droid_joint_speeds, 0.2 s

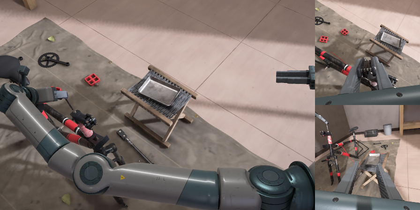R joints 25 23 -13 101 -94 66 -28, 649 -88 586, 33 91 -26, 85 -41 -33, 45. L joints 66 80 -47 42 111 -83 -42, 555 815 698, 59 -31 -74, -14 -95 28, 28. Torso joints 341. Camera -166 537 1596, 58 -7 -81, -11 -99 1

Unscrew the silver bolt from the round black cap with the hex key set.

[0.00, 0.00, 0.00, 0.00, 0.00, 0.00, 0.00, 0.65, 0.07, -0.12, 0.04, -0.29, 0.00, -0.18, -0.32, 1.00, 0.000]
